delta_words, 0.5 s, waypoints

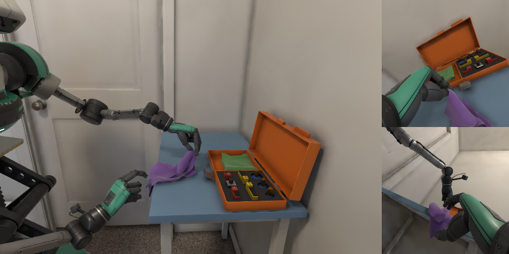R -165 429 632, 66 28 70, 19 -96 20, 65, tips 15 7 125, 23 86 125, 6 87 125, -10 40 66, -21 39 59. L 24 334 717, 37 92 -15, -92 34 -17, 0, tips 15 -42 125, 24 -51 126, 6 -48 126, -10 -43 56, -22 -42 51. Base. Camera 1175, 1 31 95, 100 -3 0

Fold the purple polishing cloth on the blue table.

R right 5 up 6 away 6 open 1t500500500i500500500m500500500r500500500l500500500 Lt501486495i498507498m499506497r500500500l501501500 B500500500
